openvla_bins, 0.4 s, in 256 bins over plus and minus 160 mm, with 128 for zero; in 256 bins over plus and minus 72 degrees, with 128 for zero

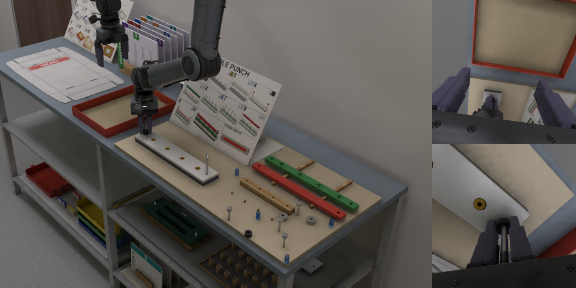R -253 -52 2122, -2 85 52, -100 2 -7, 20. L -375 -308 2145, -2 85 53, 74 -34 57, 94. Base. Camera 1145, 2 -85 -53

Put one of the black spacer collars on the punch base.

128 132 130 128 128 128 0 128 128 128 128 128 128 255 128 128 128
